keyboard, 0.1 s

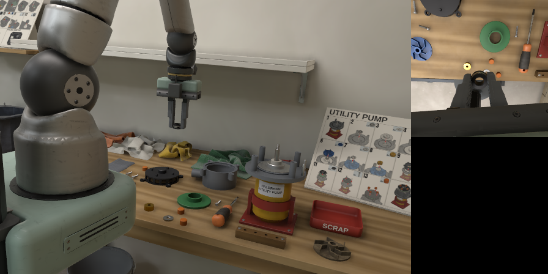R -63 209 933, 0 100 1, 97 1 -24, 22. Base. Camera 448, 2 25 97, 100 -7 0

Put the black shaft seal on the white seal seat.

> d24 r12 s6 e3 x22
